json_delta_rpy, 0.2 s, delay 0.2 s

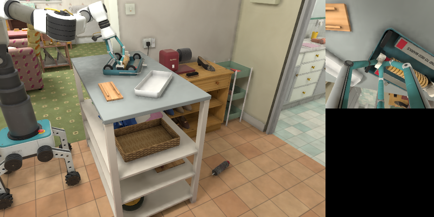R 595 -238 848, 26 -17 -95, 49 87 -2, 7, tips 0 -13 197, 3 7 196, -4 7 196. Base. Camera 220 -1461 1245, 42 77 -49, 88 -47 2

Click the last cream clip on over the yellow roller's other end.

{"arm": {"position": {"x": -0.6, "y": 0.0, "z": 1.9}, "grip": 0.00, "thumb": {"thumb_x": 0.0, "thumb_y": -28.2, "thumb_z": 11.7}, "index": {"index_x": 28.2, "index_y": 22.7, "index_z": 18.7}, "middle": {"middle_x": -29.2, "middle_y": 22.5, "middle_z": 19.9}}}
